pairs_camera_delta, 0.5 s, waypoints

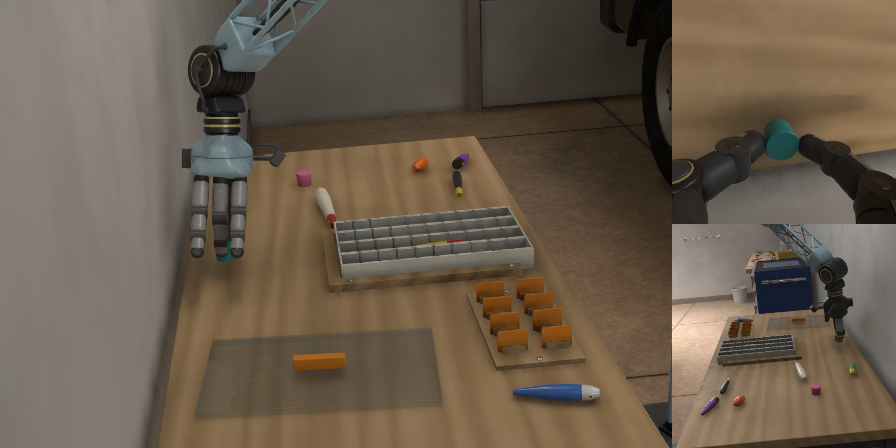R -186 28 1707, -1 99 14, 4 14 -99, 27, tips 0 -28 176, 30 114 166, 0 22 178, -30 114 166. Camera 723, -7 -92 -38

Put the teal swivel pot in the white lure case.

position x=+91 y=-47 z=-7 rotation rx=+2.2 ry=+32.6 rz=+13.3 grip=-14 thumb thumb_x=+0 thumb_y=+3 thumb_z=-1 index index_x=+0 index_y=+0 index_z=+0 middle middle_x=+0 middle_y=-5 middle_z=-1 ring ring_x=+0 ring_y=+1 ring_z=+0
